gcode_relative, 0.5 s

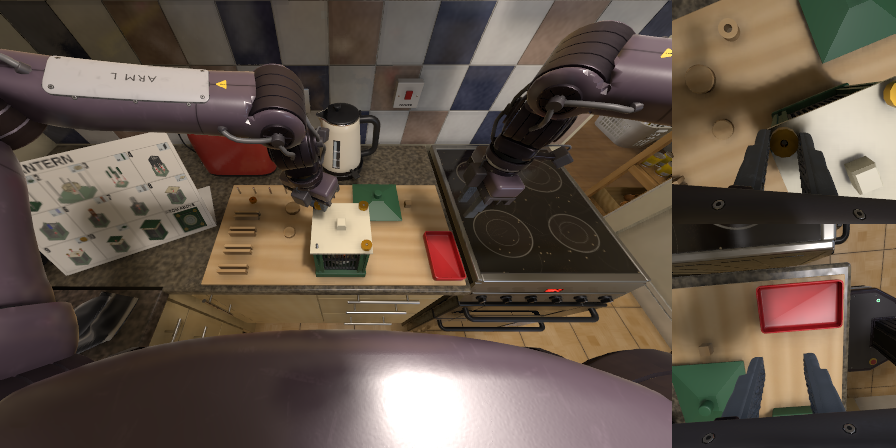R 434 -298 224, 0 0 -100, -100 0 0, 34. L 461 43 194, 21 -11 -97, -46 -89 0, 24. Base. Head 0 57. Camera 126 -1 628, 54 0 -84, 0 -100 0

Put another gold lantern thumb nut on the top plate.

T2 G91 G1 X0.0 Y0.0 Z0.0 A0.0 B0.0 C0.0 S33.8
